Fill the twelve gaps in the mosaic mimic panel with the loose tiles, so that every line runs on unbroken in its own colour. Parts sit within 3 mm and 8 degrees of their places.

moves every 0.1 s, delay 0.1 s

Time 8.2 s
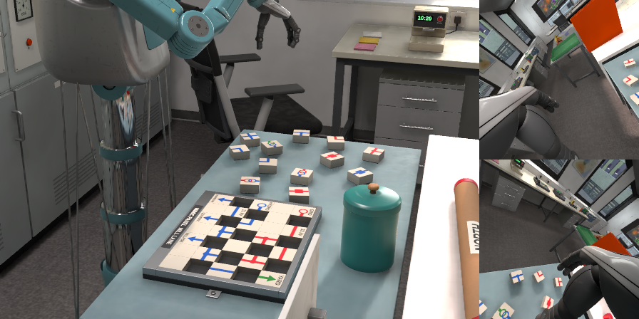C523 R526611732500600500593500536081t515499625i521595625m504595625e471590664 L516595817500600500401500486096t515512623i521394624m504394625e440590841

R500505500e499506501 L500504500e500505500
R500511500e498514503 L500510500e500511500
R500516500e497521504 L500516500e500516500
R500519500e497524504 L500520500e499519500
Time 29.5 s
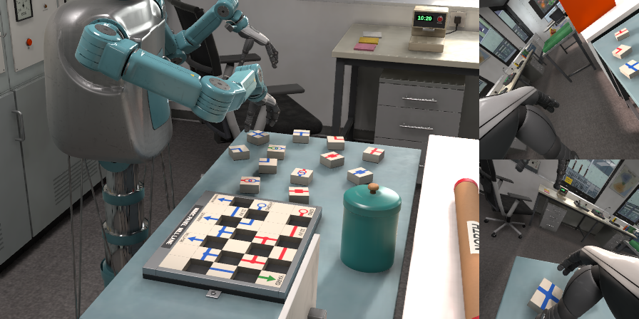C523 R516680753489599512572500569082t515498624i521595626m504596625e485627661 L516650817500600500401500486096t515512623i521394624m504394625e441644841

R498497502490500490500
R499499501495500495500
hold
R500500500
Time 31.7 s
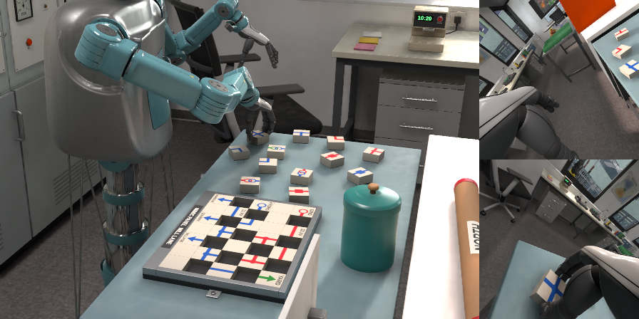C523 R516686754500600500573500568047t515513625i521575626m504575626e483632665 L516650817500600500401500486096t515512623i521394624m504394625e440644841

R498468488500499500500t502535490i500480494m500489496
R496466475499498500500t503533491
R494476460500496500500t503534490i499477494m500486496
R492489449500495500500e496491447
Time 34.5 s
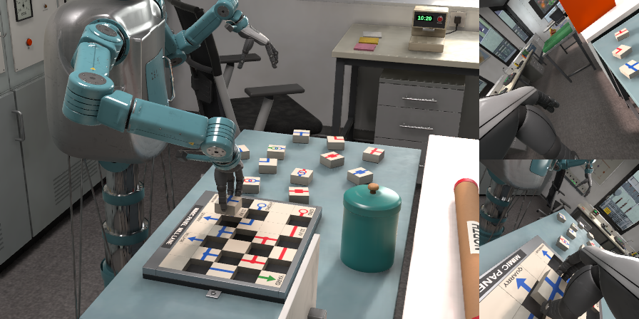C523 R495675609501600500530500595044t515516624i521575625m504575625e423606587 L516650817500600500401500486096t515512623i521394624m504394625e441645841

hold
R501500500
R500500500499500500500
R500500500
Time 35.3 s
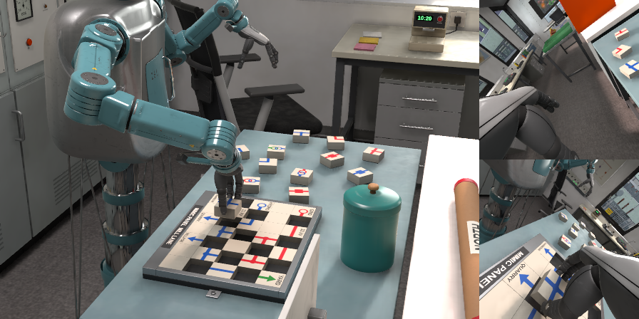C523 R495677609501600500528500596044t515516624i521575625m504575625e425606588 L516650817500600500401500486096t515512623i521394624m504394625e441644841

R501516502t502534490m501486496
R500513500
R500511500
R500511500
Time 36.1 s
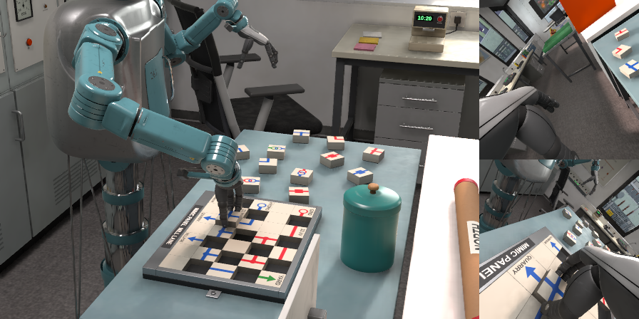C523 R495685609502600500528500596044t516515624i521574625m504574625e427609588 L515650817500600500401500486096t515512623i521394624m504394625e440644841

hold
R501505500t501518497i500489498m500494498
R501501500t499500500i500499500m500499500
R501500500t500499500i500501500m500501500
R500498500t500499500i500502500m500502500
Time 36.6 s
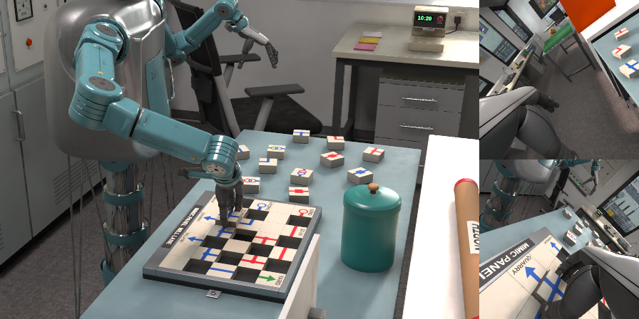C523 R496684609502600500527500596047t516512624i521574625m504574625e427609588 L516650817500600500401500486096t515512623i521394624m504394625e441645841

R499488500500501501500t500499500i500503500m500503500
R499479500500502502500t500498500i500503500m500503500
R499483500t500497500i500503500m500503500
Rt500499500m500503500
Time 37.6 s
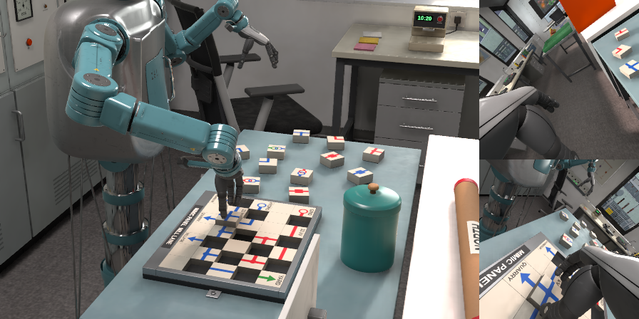C523 R495679609500600500529500596047t515514624i521577625m504577625e425607588 L516650817500600500401500486096t515512623i521394624m504394625e441644841

R500503500t500511500i500494500m500495500
R500503500t500503500i500496500m500495500
Rt500503500
R500504500t500499500i500501500m499500500
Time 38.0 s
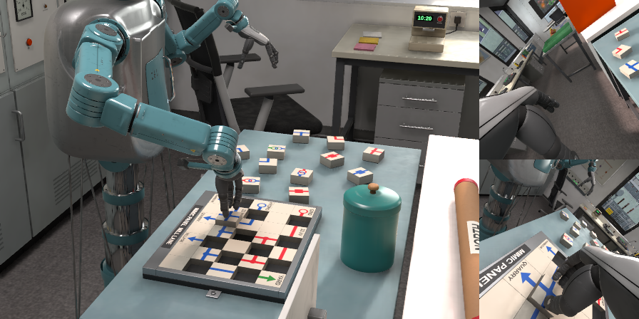C523 R495680609500600500529500596028t515525624i521567625m504568625e426607588 L516650817500600500401500486096t515512623i521394624m504394625e441644841

R500509499t501508498i500496499m500498499
R500512500t500501500i500499500m500499500
R500513500t501507499i500497500m500498500
R499515501t501517496i499491498m500495499
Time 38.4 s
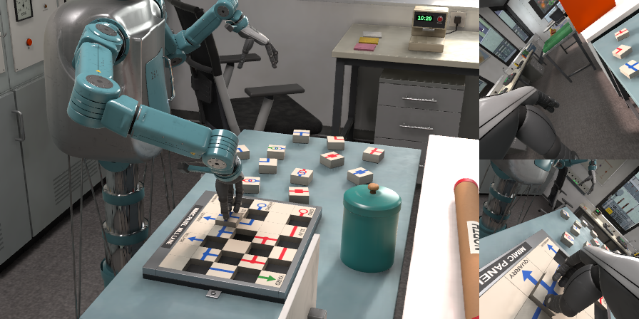C523 R495681609500600500529500596024t516526624i521565625m504566625e426608588 L515650817500600500401500486096t515512623i521394624m504394625e440644841

R499516500t502528491i499485495m500492497
Rm500492497
Rt501514495i500493498m500497499
Rt500500501i500501502m500503502
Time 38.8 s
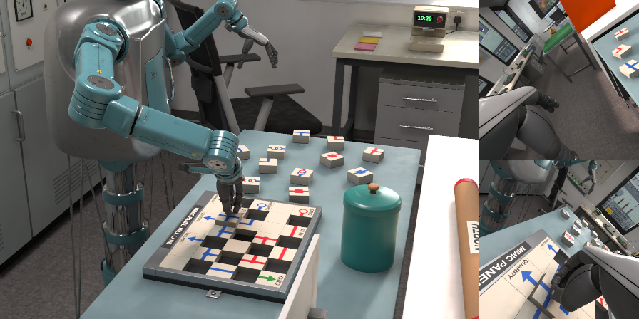C523 R496682610500600500529500596000t516545619i521554620m504557621e427608588 L516650817500600500401500486096t515512623i521394624m504394625e440644841

R498510497t500496502i500503503m500505503
R498505497t500487505i500512505m500512504
R498499498t500472506i500525506m500524505
R498492501t499458504i500532504m500529503
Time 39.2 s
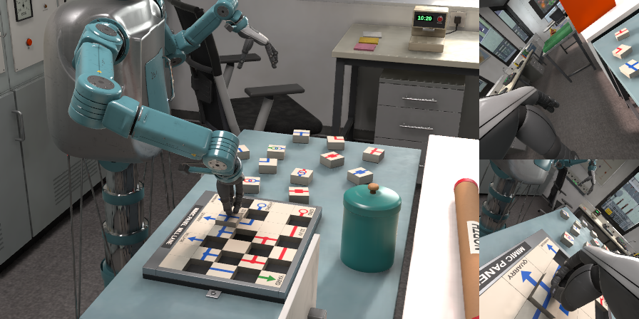C523 R496682609500600500529500596005t516540621i521556623m504562623e426608588 L516650817500600500401500486096t515512623i521394624m504394625e441645841

R499487508500499500500t499461501i500537501m500530501
R501484522500497500500t500476499i500524498
R502486537500494500500t500491499i500511499m500509499
R504492549500493500500
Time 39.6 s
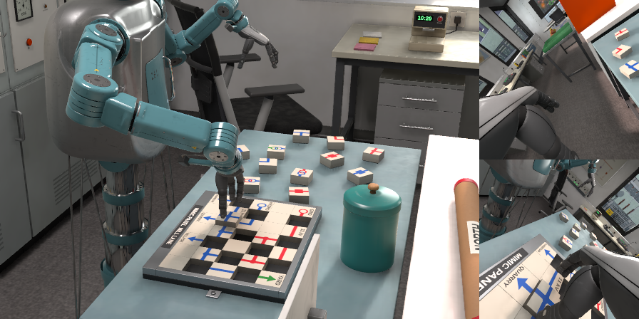C523 R495677616500600500526500597082t515498624i521596625m504595626e426607588 L516650817500600500401500486096t515512623i521394624m504394625e441644841

R504497555500492500500i500499500e517502503
R504500557500492500500e521502504
R504500557500491500500
R503500558501491500500
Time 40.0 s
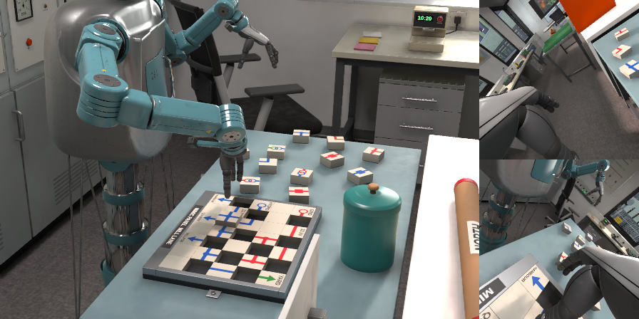C523 R497675638500600499515501599082t515498624i521595625m504596625e435608590 L516650817500600500401500486096t515512623i521394624m504394625e441645841

R504500558501491500500
R504500558501492500500
R504500557500492500500
R503500557500491500500e539508522
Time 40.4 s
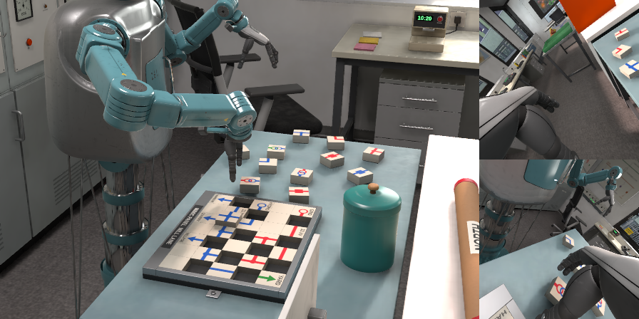C523 R498675663500600500502500600082t515498624i521595625m504596625e449613596 L516650817500600500401500486096t515512623i521394624m504394625e441644841

R503500557500491500500e540505525
R504500558501492499500e539507529
R504500558501492499500e538508533
R503500557500492500500e538507538
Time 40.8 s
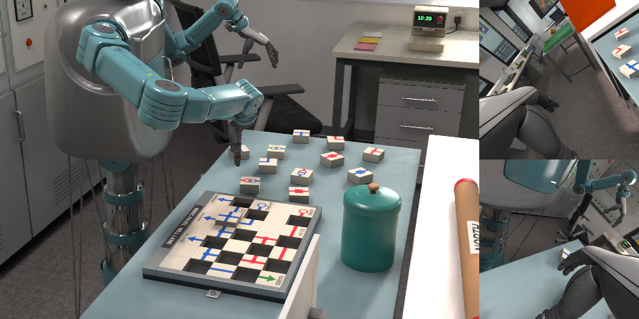C523 R499675687500600500490500599082t515498624i521595625m504596625e465616609 L516650817500600500401500486096t515512623i521394624m504394625e441644841

R503500557500491500500e536505542
R504501557501491500500e533505545
R504502555501492500500
R503507546500493500500
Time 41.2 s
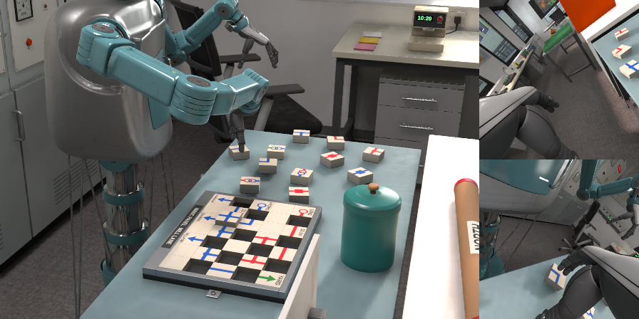C523 R500676711500600500477500597082t515498624i521595625m504596625e479618627 L516650817500600500401500486096t515512623i521394624m504394625e441644841

R502510534500495499500
R501508518
R500504506
hold
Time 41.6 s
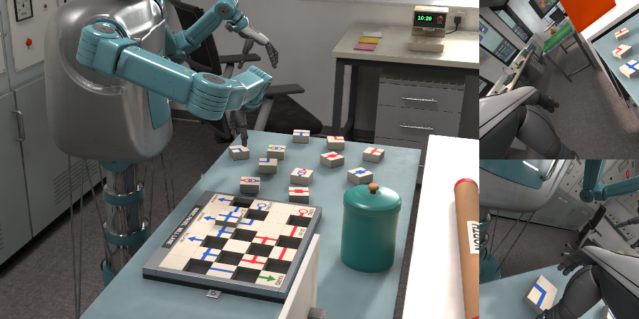C523 R501679723500600500471500596082t515498624i521595625m504596625e483620636 L516650817500600500401500486096t515512623i521394624m504394625e441644841

hold
hold
R500510500500499500500t500506500i500494500m500494500
R499520501500498500500t500512500i500488500m500489500
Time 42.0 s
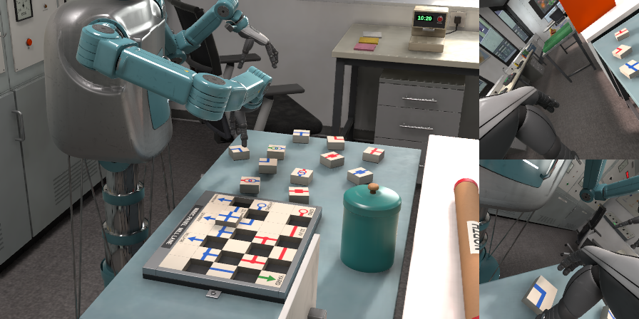C523 R501679723500600500472500596082t515498624i521595625m504596625e482621637 L516650817500600500401500486096t515512623i521394624m504394625e441644841

R499522501t500512500i500488500m500488500
R500517500t500512500i500488500m500488500
R501509500t500511500i500488500m500488500
Rt500511500i500488500m500488500
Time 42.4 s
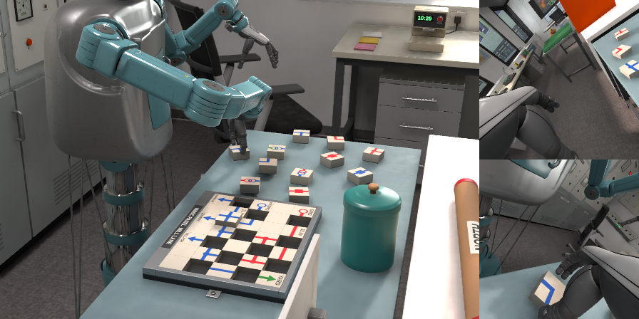C523 R501687723500600500470500595054t515512624i521580625m504581625e482625638 L516650817500600500401500486096t515512623i521394624m504394625e441644841

Rt500510500i500493500m500489500
R500498500t500505499i500497499m500500499
R500490500t501519497i500490498m500497498
R500479498t502532492i500482496m500493497
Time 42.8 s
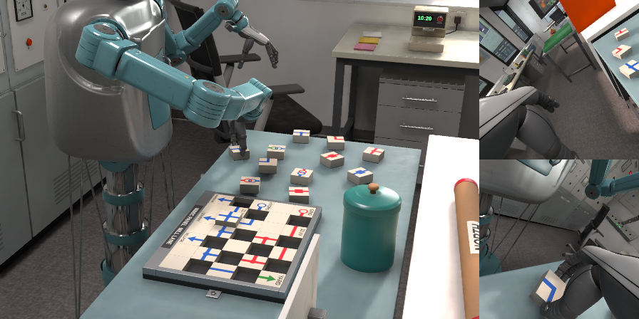C523 R501687723500600500470500595047t515514625i521576625m504576626e482625638 L516650817500600500401500486096t515512623i521394624m504394625e441644841

R500470491500502500500t503533491i500479495m500490497e501481486
R500468480500504501500t503534490i499476494m500487497e497479477
R500477465500507501500m500486497e488484465
R500488453500509500500e479490457
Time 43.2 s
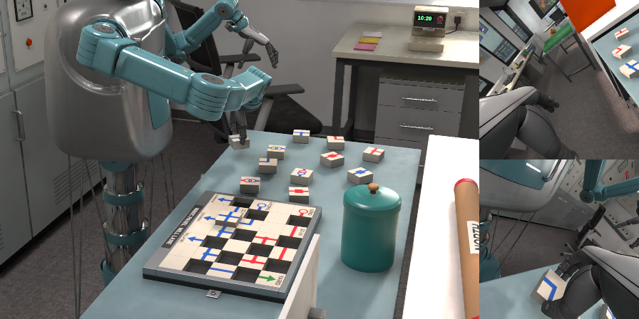C523 R501675718500600500474500596044t515517624i521576625m504576625e480617629 L516650817500600500401500486096t515512623i521394624m504394625e441645841

R500495447500510500500e472494455
R500499446500510500500e469495458
R500501446500510501500e467496462
R501501446500510501500e466494465
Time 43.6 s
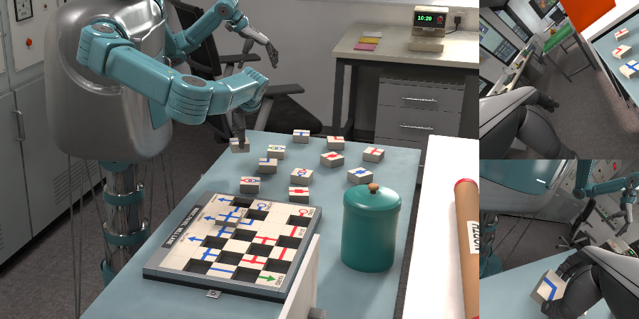C523 R501673696500600500488500599044t515516624i520575625m504576625e468615610 L516650817500600500401500486096t515512623i521394624m504394625e441645841

R501500446500510500500
R501500446499510500500
R500500446499510500500
R501500446500511500500
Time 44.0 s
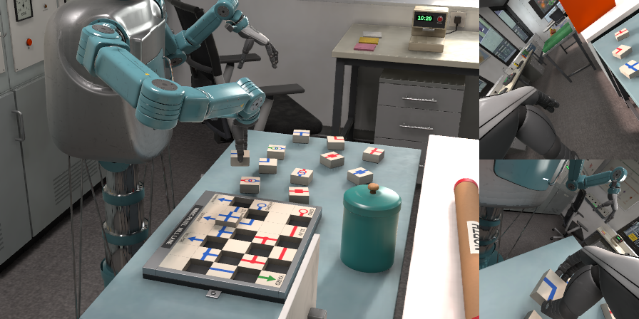C523 R502673673500600500503500600044t515516624i520575625m504576625e453613598 L516650817500600500401500486096t515512623i521394624m504394625e441645841

R501500447500511500500
R501500447500510501500
R500501447499510501500e472490488
R500502448499510500500e476491491
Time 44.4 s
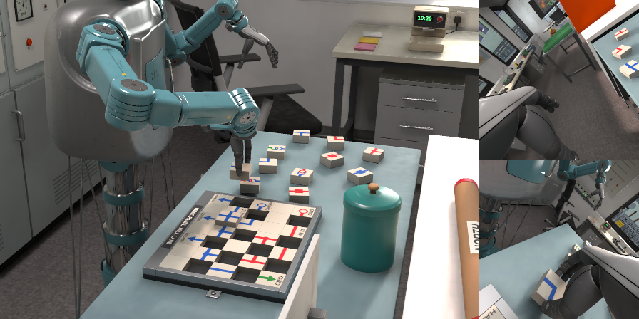C523 R502673650500600501518499598044t515516624i520575625m504576625e439610591 L516650817500600500401500486096t515512623i521394624m504394625e441645841

R501505456500508500500e482494494
R500507467500506500500
R500505483
R500502494499501500500
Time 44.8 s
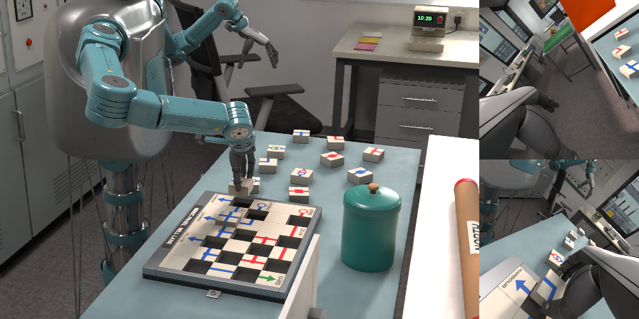C523 R502675634500600501529499596044t515516624i520575625m504576625e433608590 L516650817500600500401500486096t515512623i521394624m504394625e440644841

hold
hold
hold
R502507502
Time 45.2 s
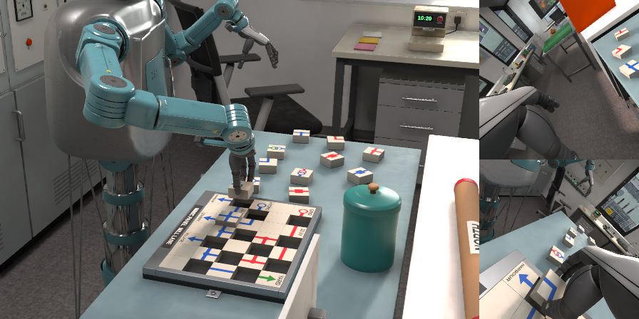C523 R502675633500600500529500596044t515516624i520575625m504576625e433608590 L516650817500600500401500486096t515512623i521394624m504394625e440644841

R503514503501500499500
R502516502
R500513501
R500511500
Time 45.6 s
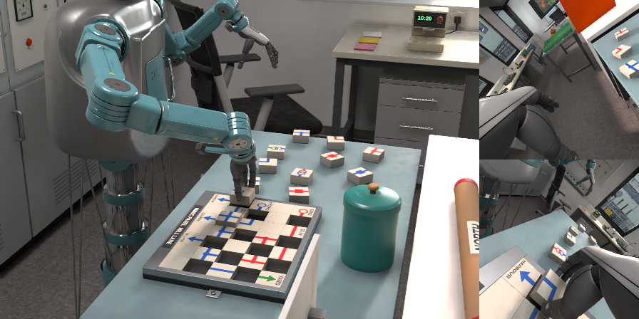C523 R503681634501600501529499596044t515516624i520575625m504575625e435610590 L516650817500600500401500486096t515512623i521394624m504394625e440644841

R500511500
R500514500
R501513501
R501509501
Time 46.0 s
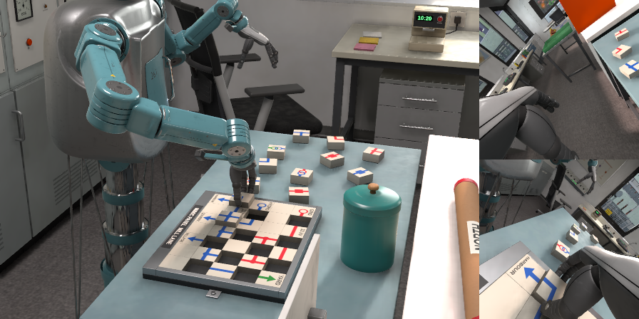C523 R503684634501600501529499596044t516515624i520574625m504574625e435612591 L516650817500600500401500486096t515512623i521394624m504394625e440644841

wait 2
Rt501536490i500479494m501490496
hold
R500505500t500519497i500489498m500495499
R500502500t499500500i499500500m499500501
R500501500t500499500i500501500m499501501
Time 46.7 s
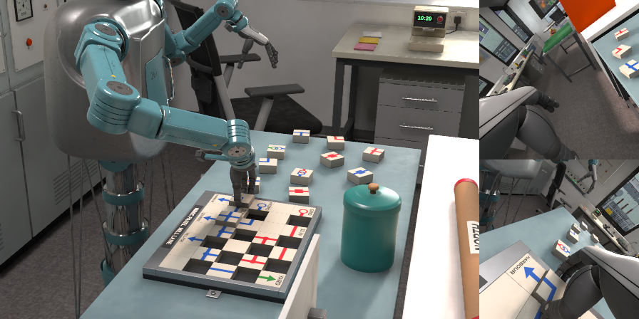C523 R503684634501600500529499596045t516514624i521574625m504575625e436612591 L516650817500600500401500486096t515512623i521394624m504394625e440644841

R500500500t500499500i500501500m500501500
R500494500t500499500i500502500m500502500
R499484500500500501500t500498500i500503500m500503500
R498481501i500505500m500504500
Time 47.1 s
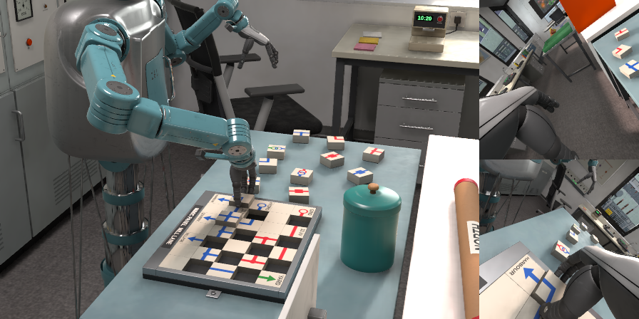C523 R503682634500600501529499596050t516512624i521577625m504577626e435611590 L516650817500600500401500486096t515512623i521394624m504394625e440644841

Rt499500500i500503500
R500497500t499502500
hold
Rt500502500
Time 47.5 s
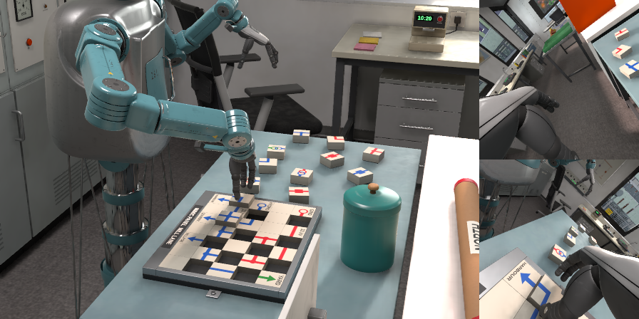C523 R503679634500600500529500596053t515512624i521580625m504580626e434610590 L516650817500600500401500486096t515512623i521394624m504394625e440644841

Rt500504500i500497500m501497500
R500502500t500509500i500492500m501491500
R500503500t500512500i500488500m500488500
R500503500t500511500i500489500m500489500
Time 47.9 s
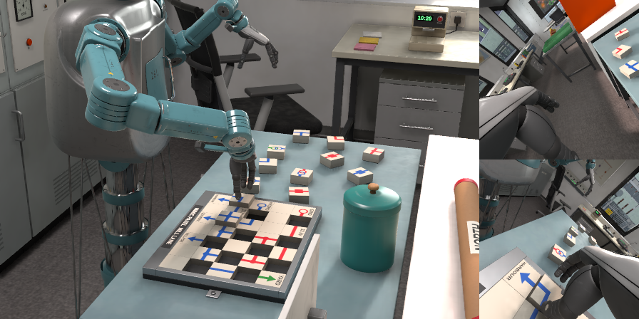C523 R503679634500600501529500596038t515520624i521573625m504572626e434610590 L516650817500600500401500486096t515512623i521394624m504394625e440644841

R500503500t500505500i500495500m500494500
R500503500t500503500i500497500m500497500
R500503500t500501500i501500500
R500506500t500506499i500495499m500497499
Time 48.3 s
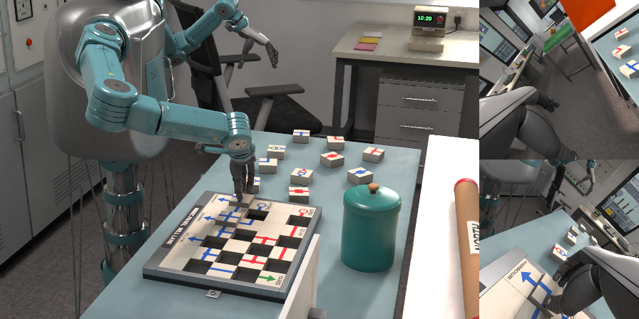C523 R503680634500600501529499596026t515525624i521567625m504566626e435610590 L516650817500600500401500486096t515512623i521394624m504394625e440644841

R499510500t500501500i500499500m500499500
R499512500t500505499i500497499m500498499
R499515501t501512497i500494498m500497498
R499516500t501511498m500497499
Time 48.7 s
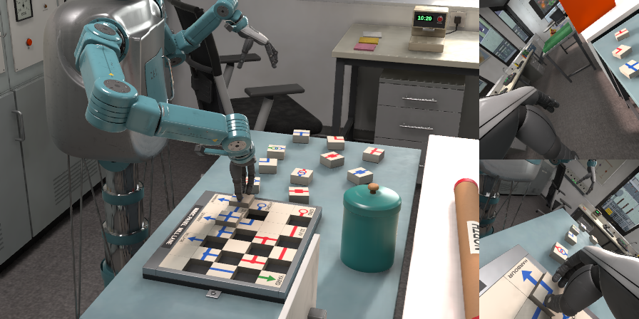C523 R503681634501600500529500596021t516527624i521563624m504564624e435611590 L515650817500600500401500486096t515512623i521394624m504394625e440644841

Rt501513497i500494499m500497499
Rt500513497
Rt500511498
Rt500508499m500501500
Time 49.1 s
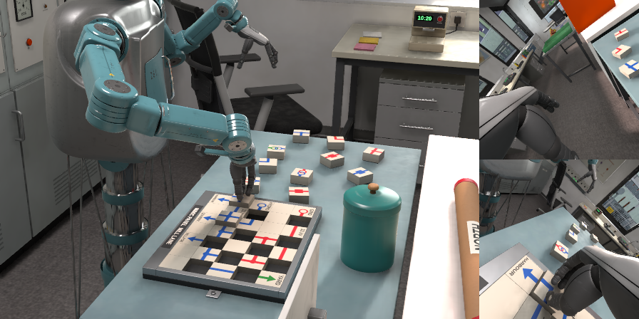C523 R503682634500600499529501596008t516535622i521556623m504560623e435611591 L515650817500600500401500486096t515512623i521394624m504394625e440644841

R498509502501500500500t500501501i500505502m500505502
R498502501t499484504i500519504m500517503
R499494502t499469504i500530504m500530503
R499489503501499500500t499463502i500533502
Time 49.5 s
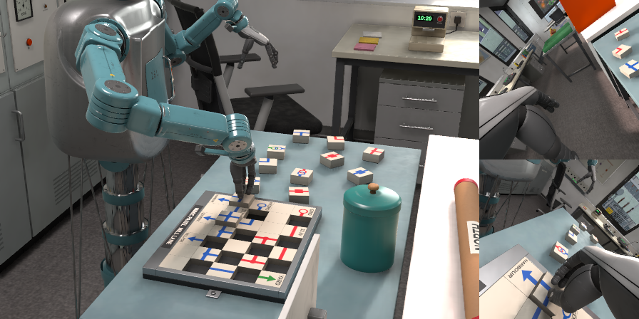C523 R503681634500600500529500596032t516525625i521570626m504575626e435611590 L516650817500600500401500486096t515512623i521394624m504394625e440644841

R501486510500498500500t499472500i500529499m500520500
R504487521500496500500t500486499i500515499m500510499
R507490532500494500500i500506499e518499505
R508494542500492500500e527500509
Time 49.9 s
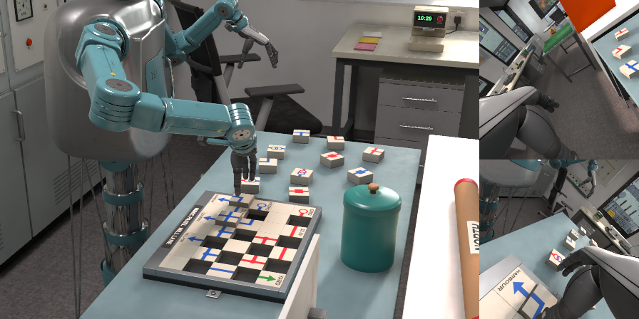C523 R504676642500600500524500597081t515499625i521596625m504595625e438610591 L516650817500600500401500486096t515512623i521394624m504394625e441644841

R509499546500492500500i500499500
R509501548500491500500
R508505542500492500500
R506509532501494500500
